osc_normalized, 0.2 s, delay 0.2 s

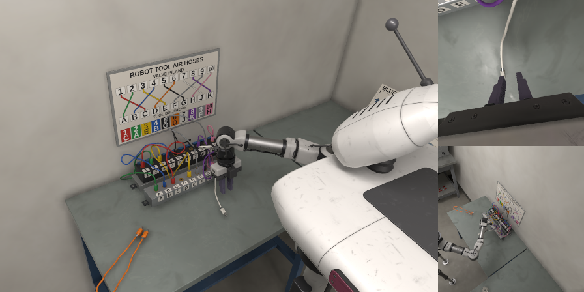R 695 5 89, -12 -3 -99, 14 -99 1, 24. Base. Camera -142 542 1025, 69 -41 -60, -47 -88 6

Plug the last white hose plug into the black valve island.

[0.000, 0.000, 0.000, 0.000, 0.000, 0.000, 0.57, 0.000, 0.000, 0.000]
